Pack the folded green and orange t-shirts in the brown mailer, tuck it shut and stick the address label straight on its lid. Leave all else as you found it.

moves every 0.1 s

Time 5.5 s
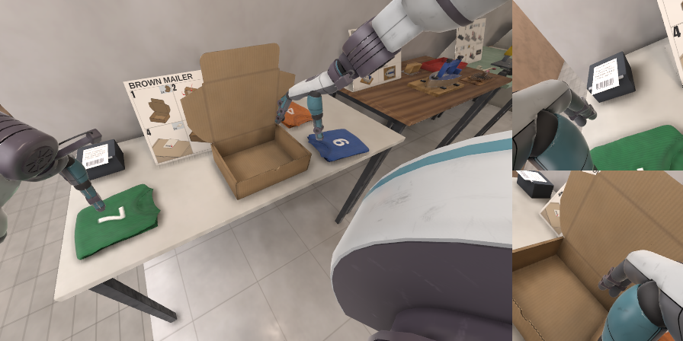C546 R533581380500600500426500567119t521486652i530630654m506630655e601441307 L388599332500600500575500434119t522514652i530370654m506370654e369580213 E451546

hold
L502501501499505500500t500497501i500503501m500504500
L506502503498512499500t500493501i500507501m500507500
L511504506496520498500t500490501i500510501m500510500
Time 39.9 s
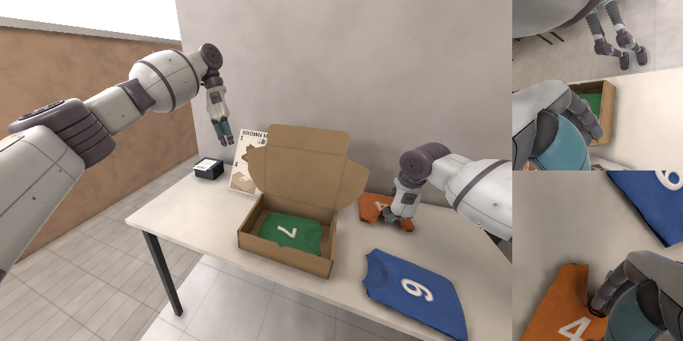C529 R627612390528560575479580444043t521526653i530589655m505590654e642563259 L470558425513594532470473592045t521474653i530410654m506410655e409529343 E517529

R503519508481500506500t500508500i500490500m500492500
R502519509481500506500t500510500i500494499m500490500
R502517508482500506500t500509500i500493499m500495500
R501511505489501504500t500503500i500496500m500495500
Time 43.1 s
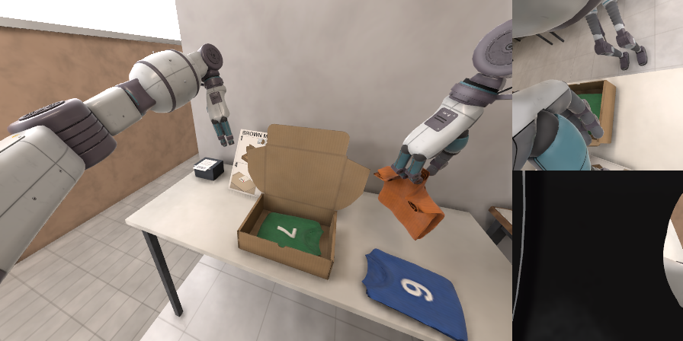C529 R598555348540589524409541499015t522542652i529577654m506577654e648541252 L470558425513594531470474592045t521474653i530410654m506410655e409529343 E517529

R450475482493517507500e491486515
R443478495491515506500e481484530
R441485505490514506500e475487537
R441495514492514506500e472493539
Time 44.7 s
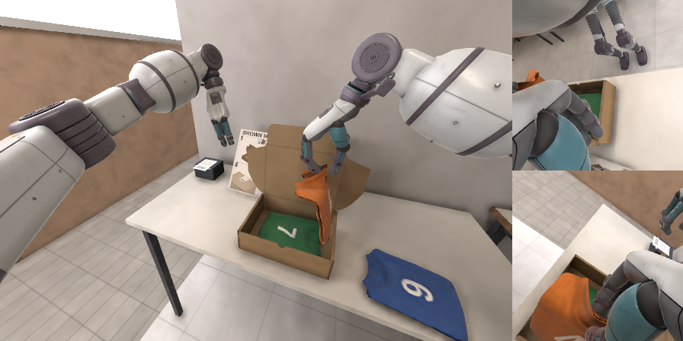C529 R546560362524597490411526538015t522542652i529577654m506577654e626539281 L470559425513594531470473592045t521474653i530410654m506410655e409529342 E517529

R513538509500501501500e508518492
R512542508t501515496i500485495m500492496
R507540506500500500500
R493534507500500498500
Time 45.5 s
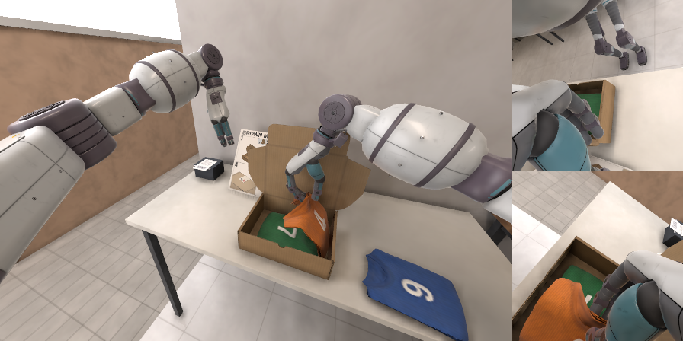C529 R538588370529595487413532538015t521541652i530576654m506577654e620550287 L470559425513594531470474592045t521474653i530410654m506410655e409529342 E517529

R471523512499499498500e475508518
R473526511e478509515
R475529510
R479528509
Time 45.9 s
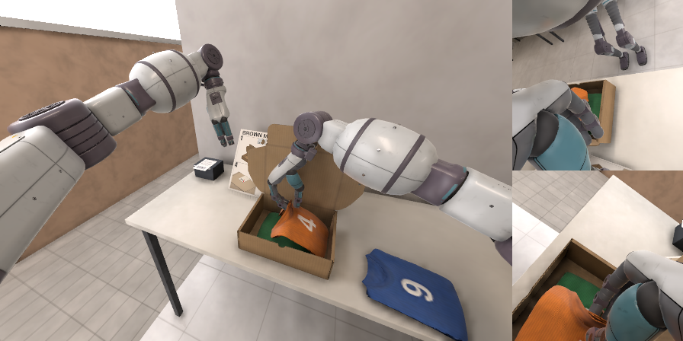C529 R526599375531594486413534536015t521541652i530576654m506577654e610554294 L470559425513594531470473592045t521474653i530410654m506410655e409529342 E517529

R481527507501500500500
R484527506
R487526505
R490521504
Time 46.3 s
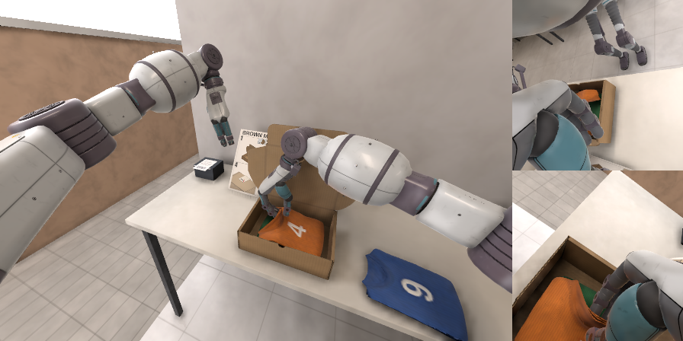C529 R520611377531594486413534537015t521541652i530576654m506577654e604560296 L470559425513594531470473592045t521474653i530410654m506410655e409529342 E517529

R493515503t501514496i500489496m500493497
R496507501t500505499i500496499m500498499
R499503500t500499500i500501500m500501500
hold
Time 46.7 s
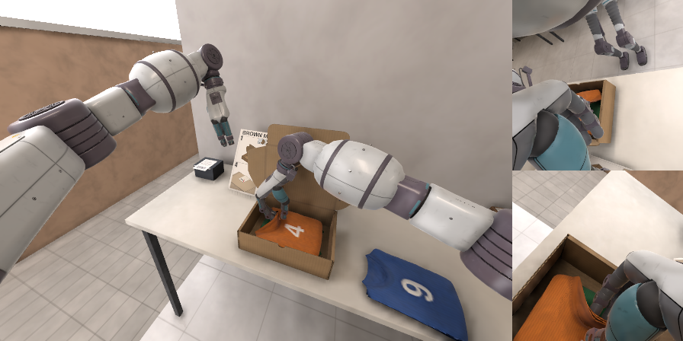C529 R519614378531594486413534537019t521539652i530577654m506578654e602563297 L470559425513594531470473592045t521474653i530410654m506410655e409529343 E517529

Rt500499500i500501500m500501500
Rm500501500
Rt500497500i500503500m500503500
Rt500496500i500503500
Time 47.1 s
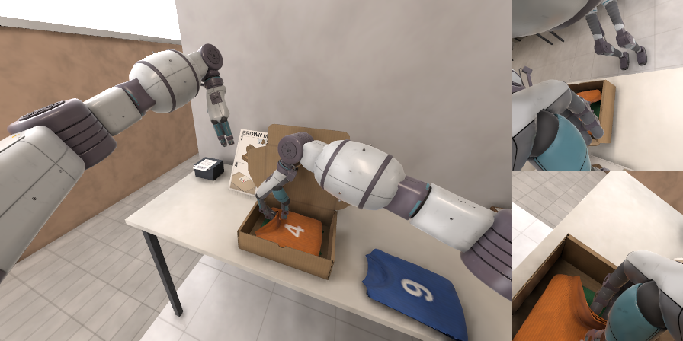C529 R519614378531594486413534537023t521537652i530579654m506580654e602563297 L470559425513594531470473592045t521474653i530410654m506410655e409529342 E517529

Rt500497500
Rt500499500m500501500
Ri500501500m500501500
Rt500499501i500501500m500501500
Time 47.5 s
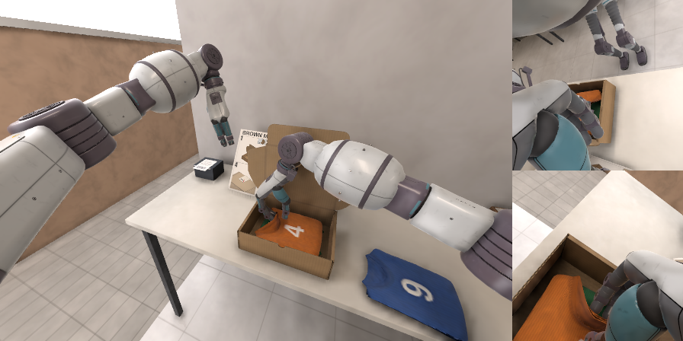C529 R519614378531594487413534537026t521535653i530581654m506582655e602563297 L470559425513594531470473592045t521474653i530410654m506410655e409529343 E517529

Rt500498501i500502500m500501500
Rm500501500
hold
R499499500t501499500i500501500m500501500
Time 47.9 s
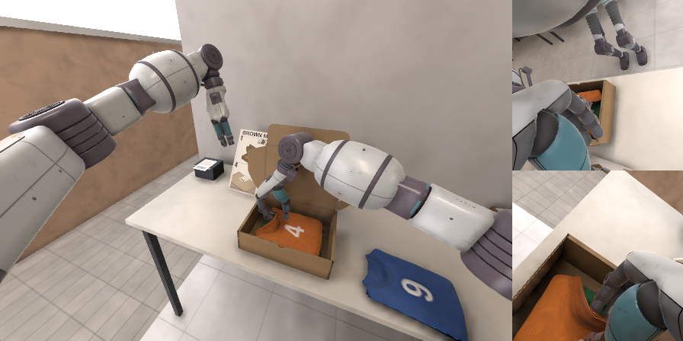C529 R519614378531594486413534537029t521533653i530583654m506583655e602563297 L470559425513594531470473592045t521474653i530410654m506410655e409529343 E517529

R496493501500500499500t501496500i500504500m500504500e497490504
R493485503e493486507
R488474505499500498500t500497500
R483465506 L501499499
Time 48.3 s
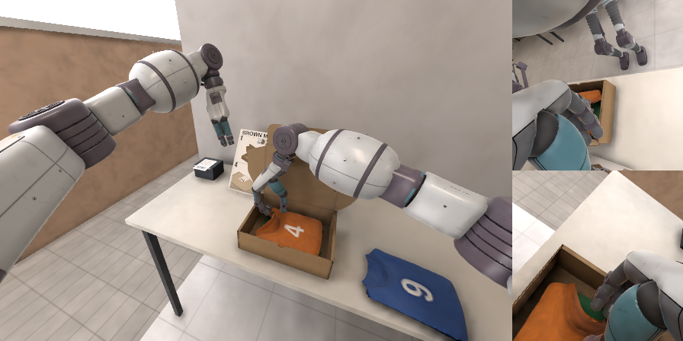C529 R515605379533593486414536536037t522530653i530587654m506587655e599558300 L470559425513594531470473592045t521474653i530410654m506410655e409529343 E517529

R480456508499500498500 L511496495
R482452507500499499500t500499500i500501500m500501500 L524491490
R496451501501495500500t500496500i500504500m500504500e495471504 L540485484500501500500
R516454492503490501500i500503500 L551484479
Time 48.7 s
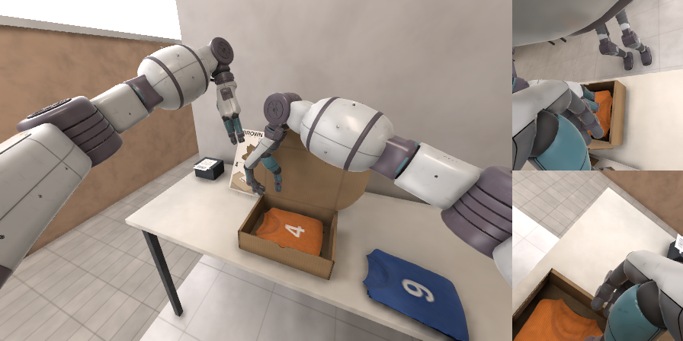C529 R511585381534593488413536532041t521528653i530589655m506589655e593547304 L483554420514594531471474592045t521474653i530410654m506410655e413528343 E517529

R536457483504485501500 L555493477
R549461478504481502500 L550506479e515504504
R553463478504480502500 L537515485
R552465479504480502500 L523517490
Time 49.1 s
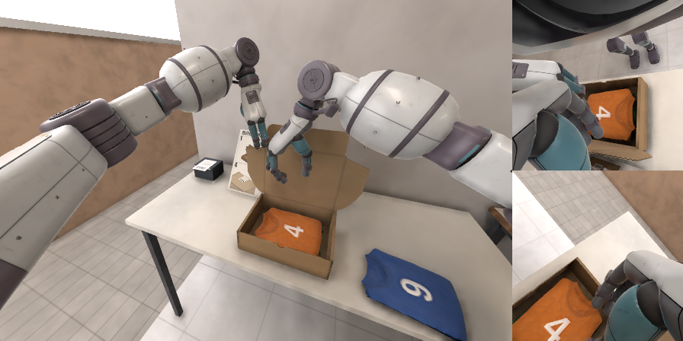C529 R527570374533594503406532513044t521526653i530590655m506591655e607542296 L500556412513594532471473592045t521474653i530410654m506410655e419529345 E517529

R552469482504480502500e536494475 L511513495
R553473488504480502500e532493476
R554480497503480502500e524496481
R555488505503480502500e518500485
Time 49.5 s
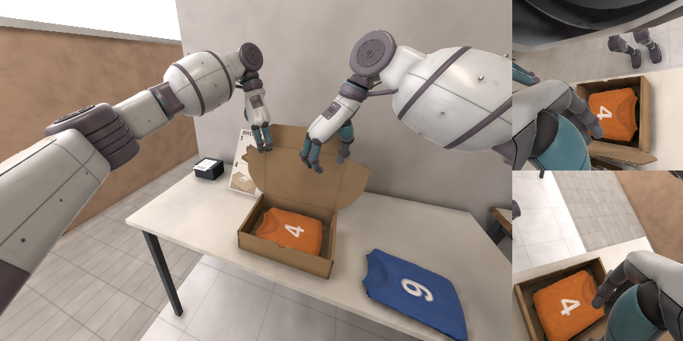C529 R553557369525595520406528483044t521526653i530590655m506591655e622539285 L503559411514594531471473592045t521474653i530410654m506410655e420531345 E517529

R555496516503480503500e513502488
R553502522503481503500
R544506523503484502500
R531507520502489501500
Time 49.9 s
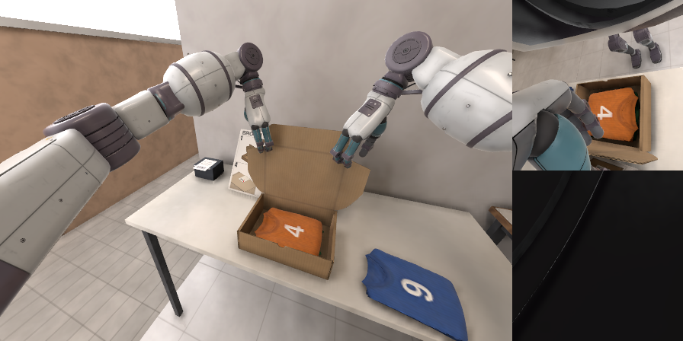C529 R573558378513594530412525460044t521526653i530590655m506591655e625541282 L503559411514594531471474592045t521474653i530410654m506410655e419531345 E517529

R516505511501494499500
hold
hold
R500501500
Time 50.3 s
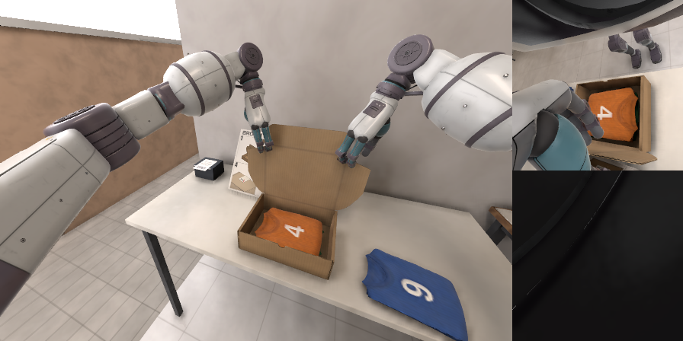C529 R575559379513594531413526457044t521526653i530590655m506591655e624541283 L503559411514594531471474592045t521474653i530410654m506410655e420531345 E517529

hold
hold
R500501501
R500501501
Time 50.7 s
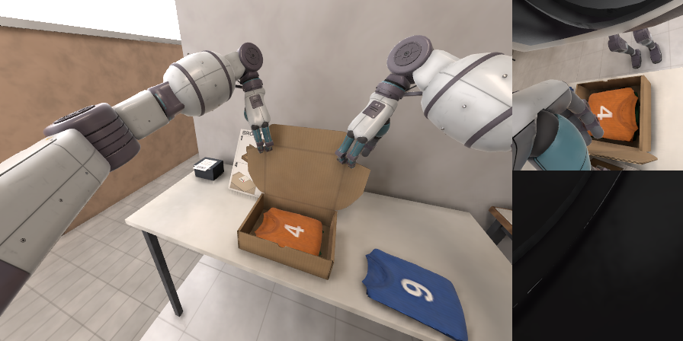C529 R575559380513594531413526458044t521526653i530590655m506591655e624541283 L503559411514594531471474592045t521474653i530410654m506410655e420531345 E517529

hold
hold
R500510501 L500510500
R500520502 L499520500
R500529502 L499530500
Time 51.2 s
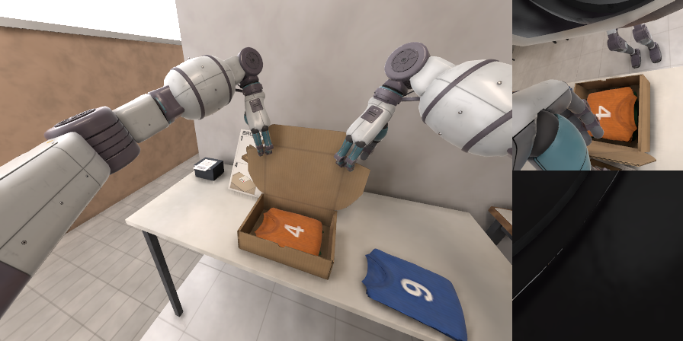C529 R575562380513594531413527458044t521526653i530590655m506591655e625544283 L503562411514594531471473592045t521474653i530410654m506410655e419534346 E517529

R500532502500499501500e505515495 L500533501e494514499
R500531501 L500531501
R500525499500502501500 L500525499500497499500
R497514500502514505500 L502514497498485495500
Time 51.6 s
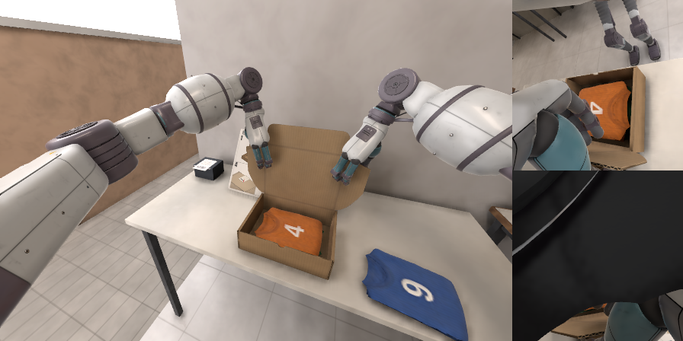C529 R575576380513594531413526458044t521526653i530590655m506591655e626550280 L503576411513594532469474591045t521474653i530410654m506410655e416540345 E517529

R494505500504526509500 L503505496496474491500e473513492
R494500496504529510500 L502501494496471490500e469511491
R495502493504527510500 L499502492497473490500e464512488
R496506493506526509500 L498506492498474488500
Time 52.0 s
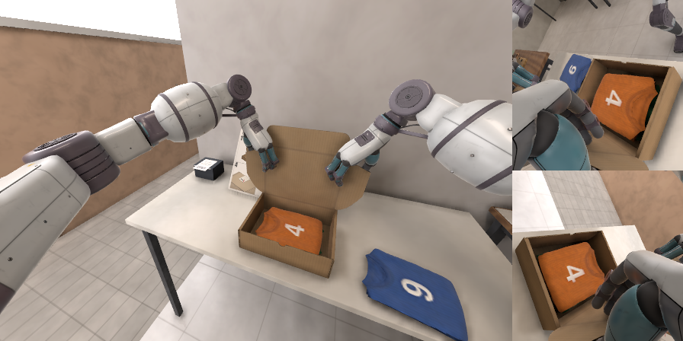C529 R573578379513594531401515496046t520525653i530590655m506592655e633556272 L504578409512594532434483574046t520475653i530410654m507408655e404545342 E517529

R496511493509526509500m500498500e524516466 L498510493500474487500
R495515492513527509500 L497514492504473485500m499502499
R495517491517528508500t502501500 L497517491507472482500t503499500m498502499
R495517492519528509500m499498499 L498517490508472479500t503499501
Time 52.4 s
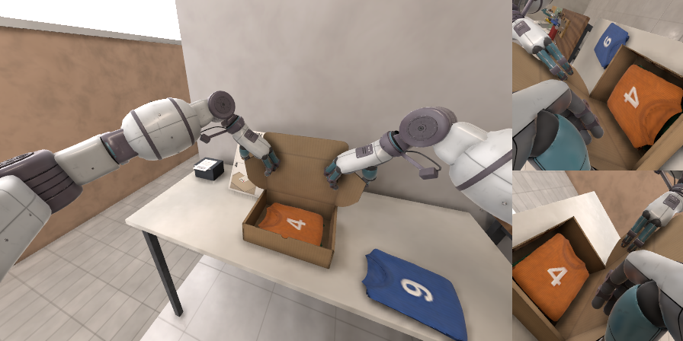C529 R571583376518590540407502536046t520525653i530590655m507591655e643564257 L503583405516590541409497542046t520475653i530410654m506409654e385553333 E517529

R493514493521527510500t503501500m499498499 L499515491508473478500
R493510495519525511500 L501510493506475479500
R492505496515524513500 L503505492502476479500m500502501e473520476
R491502497512518511500m500501500 L505502492502482483500t502498500e485529482
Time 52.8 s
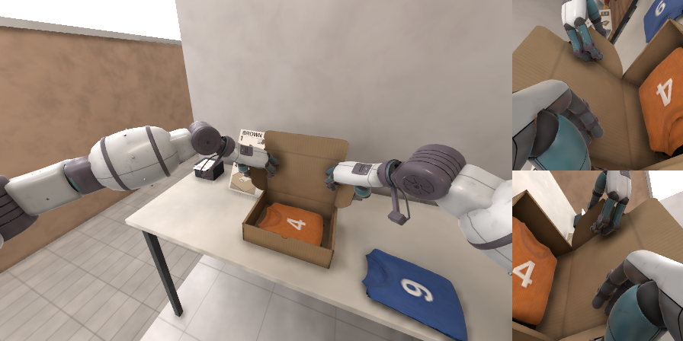C529 R569587375523581554428477566045t520525653i530590655m506590654e646575245 L503586402522581554403523506046t521476654i530410654m505410654e369560322 E517529

R488503497509505502500t503502500 L506503490506495492500e494525489
R487504497505493492500t502501500i500497500m500498501 L507504490509507502500t502498499i500502500m500502500e498510496
R488505497502485485500t501501500i500495500m500496501 L507506490511515510500t501498499i500505500m500505500
R490506497500481482500 L506507490512519513500m500506500
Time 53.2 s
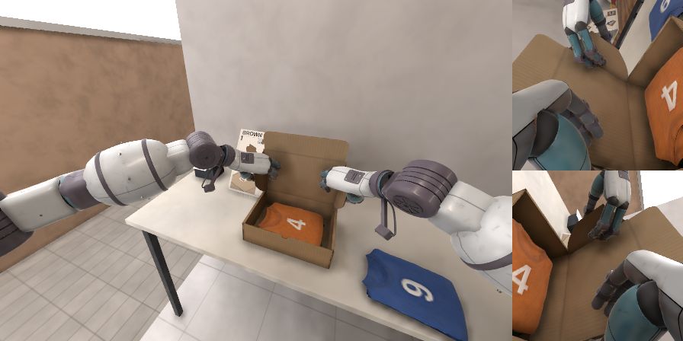C529 R564587374525576560426475562044t521524653i530589655m506589654e646577244 L506587399526575561404525510044t521476653i530411654m505412655e368565320 E517529

R493506498498482482500i500495500m500495500 L504506493511519514500t501499500i500505500m500505500
R495505499497485486500i500495500m500494500 L503504496508515512500i500505500m500506500
R497503500498492493500t501502500i500495500m500494500 L502503498t501499500i500505500m500506500
Rt501502500i500495500m500494500 L501502500500502502500i500505500m500506500
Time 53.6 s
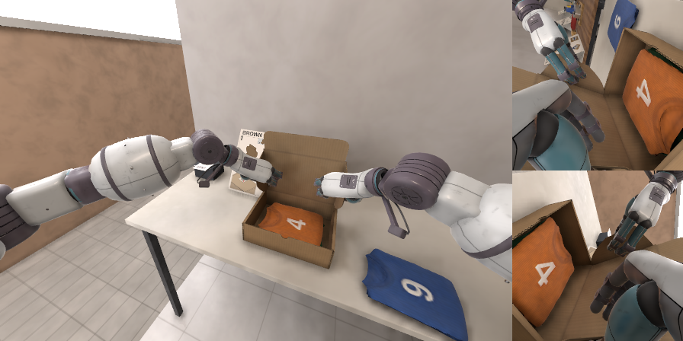C529 R562589373528570565409496542038t521523653i530581655m506581655e647570247 L507589396528570565407504536038t520477653i530418655m505421655e370564322 E517529

Ri500495500m500494500 Li500505500m500506500
Ri500495500m500494500 Li500505500m500506500
Ri500495500m500494500 Li500505500m500506500
Ri500495500m500494500 Li500505500m500506500
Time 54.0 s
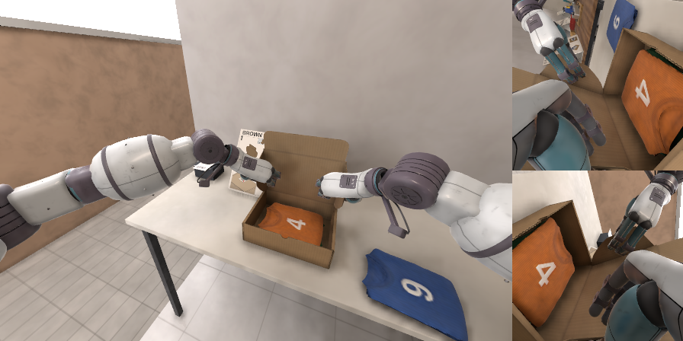C529 R561589373527571565409496542032t520522654i530575655m506574655e646570247 L507589396528571565407504536031t520477653i530424655m505428655e370564322 E517529

Ri500495500m500494500 Li500505500m500506500
Ri500495500m500494500 Li500505500m500506500
Ri500495500m500494500 Li500505500
Ri500494500 Li500505500
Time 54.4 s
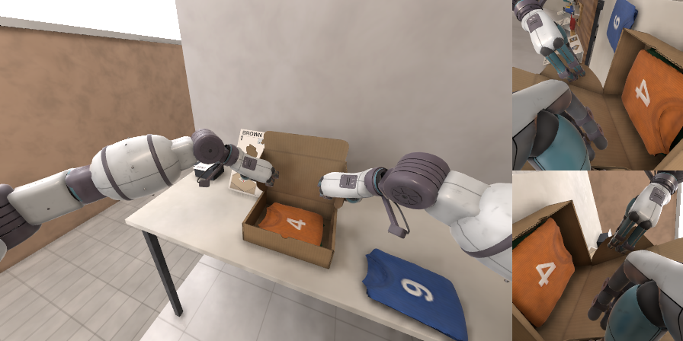C529 R561589373527571565410496542025t520522654i530569655m506567655e646570247 L507589396528571565407504536025t520477653i530430655m505435655e370564322 E517529

Rt501507499i500498499m500499499 Li500506500
Rt502515498i500495498m500497498 Lt501490499i500503499m501503499
Rt503525495i499490495m501495496 Lt502480497i500507496m501506497
Rt504532492i499485493m501492496 Lt503470494i499512494m501508496
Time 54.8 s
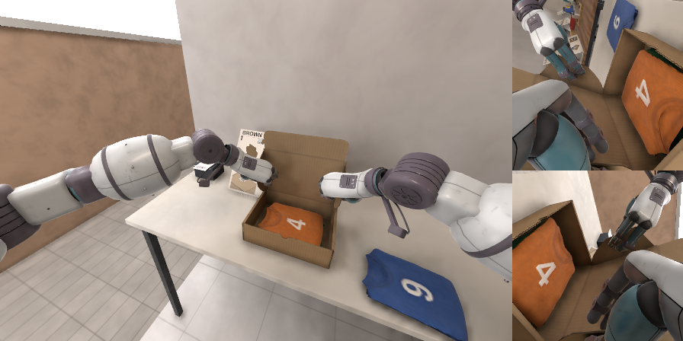C529 R561589373527571565410496542009t521533652i530563653m506563653e646570247 L507589396528571565407504536014t520471653i530436653m506438654e370564322 E517529

Lt504471492i499513493m500508495
Rt502520493i500489495m500493498 Lt503477493i499511496m500508497
Rt502520493i500487495m500493498 Lt503479493i500512495
Rt502521494i500486495m500492498 Li500513495
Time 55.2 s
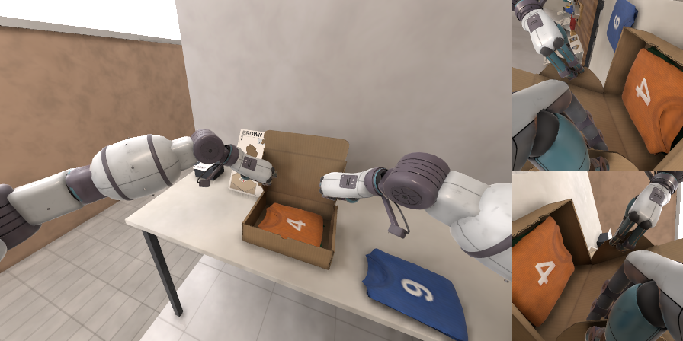C529 R562589373527571565410496542000t522541651i530559651m506559652e646570247 L507589396528571565407504536000t521460651i529442651m505443652e370564322 E517529

Rt502522493i498485495 Lt503477493i499515495
Rt502524492i496487494 Lt502476492
Rt502526491i494489495
L501501500
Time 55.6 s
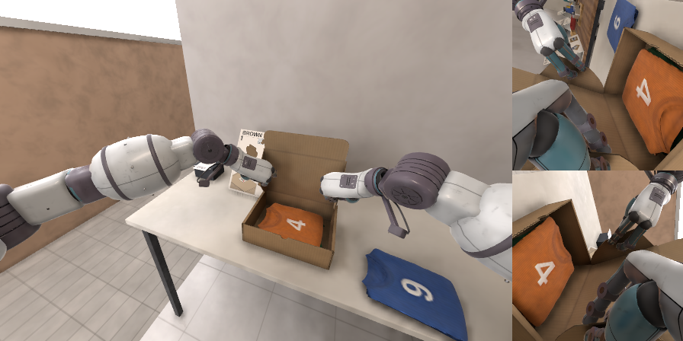C529 R561589373527571565410496543000t522538652i534555652m505557653e646570247 L507589396528571565407504536000t522462652i532444653m505444652e370564322 E517529

Lt502473491i497512494
hold
R498502500501499499500 L501502499502500500500
R496504498503499499500 L500503498504500499500
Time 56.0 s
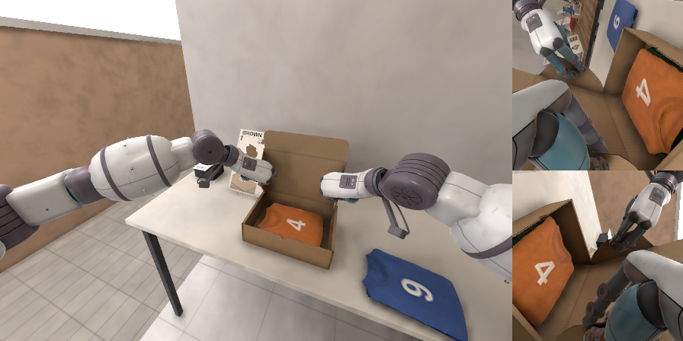C529 R561589373528570566409496542000t522538652i535555652m505556653e646570247 L507589395528570566407504535000t520461652i527444652m505444652e370564322 E517529

R494507495505500498500t503527491i494489494 L499506495506500498500
R493510493508500496500 L499509492508500496500
R493513490511500495500e501516487 L497512490511500495500
R494516489514500495500e501521482 L496515489514501494500
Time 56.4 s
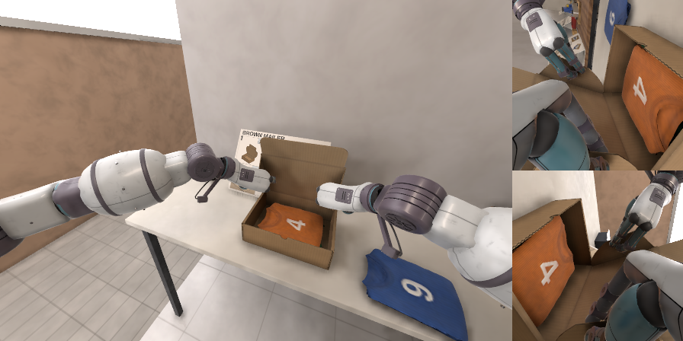C529 R559593370532559574409496542000t522539652i530557653m505557653e647575243 L506593393531559574407504536000t520461652i527444653m505444652e365566317 E517529

R495518488515500494500t504525491m501494496e499528480 L496518488516501494500
R495520489516500493500e497533479 L496520489516500494500
R495520490516500493500e495535478 L497520490516500493500t503474491i501514493m502504497
R496519491515500494500 L497519491515501493500
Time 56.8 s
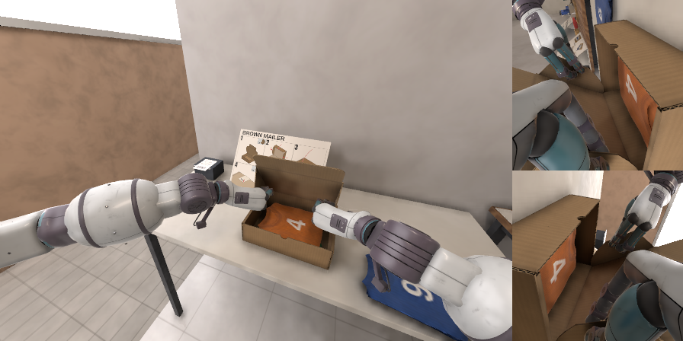C529 R557600365536539585409495541000t522539652i530557653m505557653e645588235 L504600389536538585407505537000t521461652i529444653m506444652e359575308 E517529

R498518493514500495500 L497518493514501494500
R500515494513500495500 L496516494512500495500
R502513495511500495500 L496515496510500496500
R502510496508500496500i499486493m502493496 L496511498508500498500t501484496i498508496m500503499
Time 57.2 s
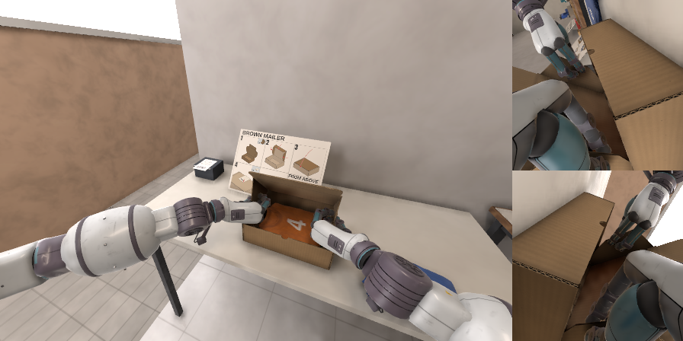C529 R557605363538522590408495540000t522539652i530557652m505557653e642600226 L502605387539522590408506539000t521461652i531444652m507443652e357587299 E517529

L497507500t500497500i499501500m500501500
L498503501t500501500i500499500m500500499
R501500500t504525491i500487493m502492495 Li501499500m500500499
L498501499t501500499i501495501m500499499
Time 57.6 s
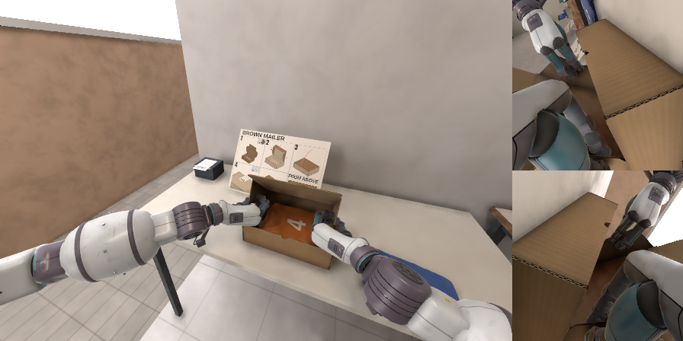C529 R557606363538520590408495540000t522539652i530556652m505557653e642602224 L502606387539520590408505539001t520465653i531446652m507443652e356590297 E517529

L497499494t501499499i501495501
Ri497486493 L494497486t502502499i501491501m500496500
L489495475t502505500i501482501m500488502
L485493468t501508501i500479502m500486501
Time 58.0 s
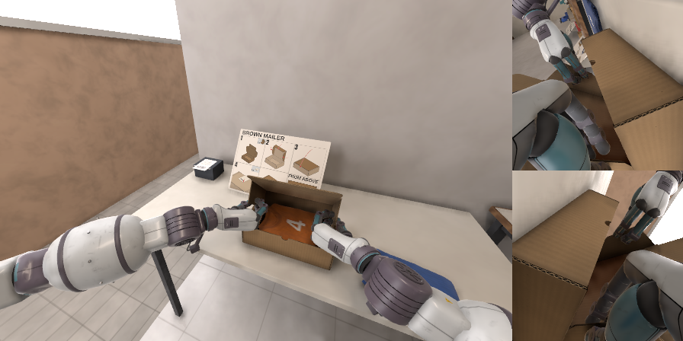C529 R557606362538520590408495540000t521539652i530556652m505557653e642602224 L498604379539520590408505539014t522469652i532434653m507435653e353589293 E517529

L482492466t500509501i499480501m499483501
Ri499487494m502491495 L479489470498499496500t500500501i499493501m499490501
L479480480492498487500t499500500i499495500m499491501
L479473489486498480500t500502500i499494500m500492501
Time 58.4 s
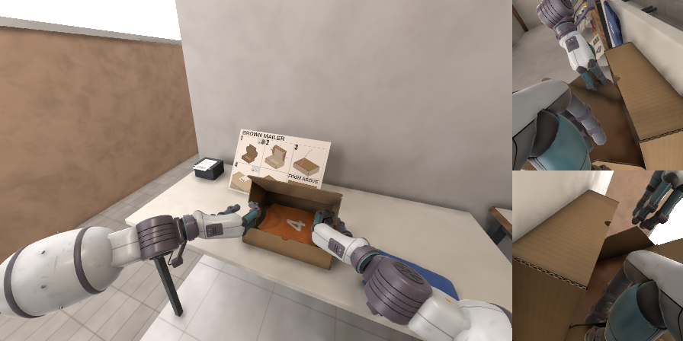C529 R557606363538520590408495540000t521539652i531556652m504557653e642602224 L489597368540523589409519536032t521472653i530420654m506420654e344588280 E517529

Ri498486492m503490494 L479470493484497477500t500508500i499490500m500490501
L478469493484497476500t500510500i500489500m500489500
L478468492484497475500t500511500i500489500m500489500
Ri498487493m501492495 L480465493481497473500t500511500i500489500m500489500
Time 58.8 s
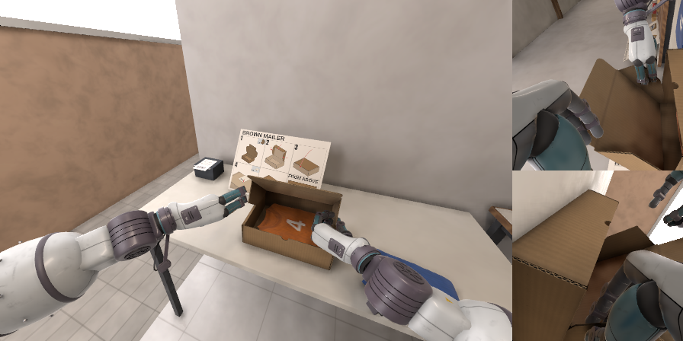C529 R558606363538520590408495540000t521539652i530556652m506557653e642602224 L481584364546531583421557523057t521484653i530407654m506407654e340592267 E517529

L482463494478497472500t500512500i500489500m500489500
L491462497475498472500t500512500i500489500m500489500
Ri497486493m503490494 L501465502473500474500t500512500i500489500m500489500
L513469507471502477500t500511500i500489500m500489500
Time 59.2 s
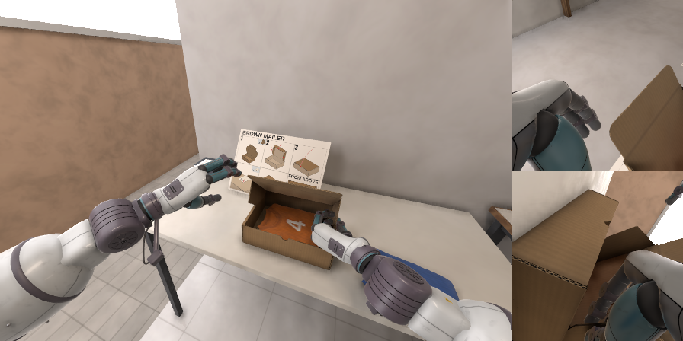C529 R558606363538520590408495540000t522539652i531556652m505557653e642602224 L479569363559542569449585492086t521499653i530393654m506393655e346606261 E517529

L520477511471505479500t500510500i500490500m500489500
Ri498486493m501491495 L520491517472507481500t500506500i500493500m500493500
L516505522474507483500t500502500
L509516523480507487500t500498500
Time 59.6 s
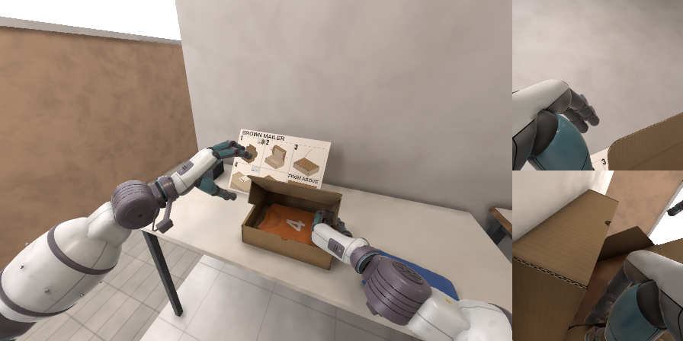C529 R557606362538520590408495540000t521539652i531556652m504557653e641602224 L488567369576548543469586459102t521506653i530384655m506384655e359616272 E517529

Rm503489493 L504522521486506490500
L501525520489506492500t500497500
L500525519490505493500t500497500e480463514
Ri498486492m501492495 L498522518491503495500t500497500e496488508
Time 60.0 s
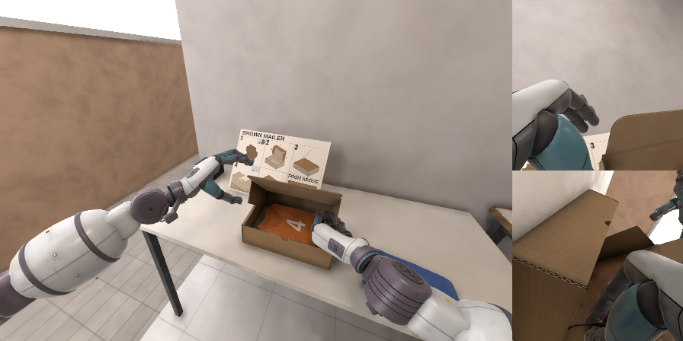C529 R557606362538520590408495540000t522539652i531556652m507557653e642602224 L489577376584546528474581447098t521502653i530384655m506384655e352603278 E517529

L499520515492503495500e514518501
L499518514493503495500t500499500e521529498
Ri499487494m500493496 L499518513494503496500t500499500e520526498
L499518513494503496500e518520500
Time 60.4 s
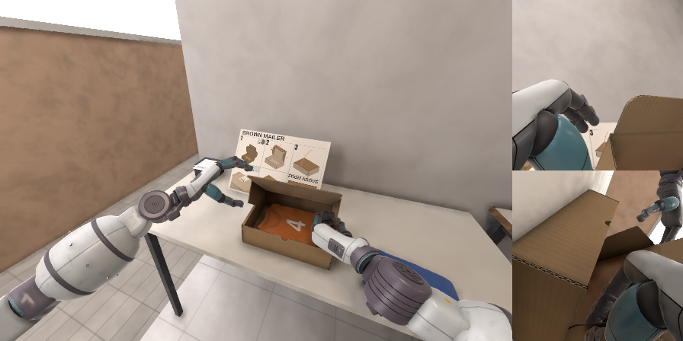C529 R557606362538520590408495540000t521539652i530556652m507558653e642602224 L489585382588542520477577441096t522500653i530384655m506384655e359613278 E517529

L500517512494503496500e515515502
Ri498486492m500492495 L500511508496502498500e509509502
Le503502501
L500500500500500500500
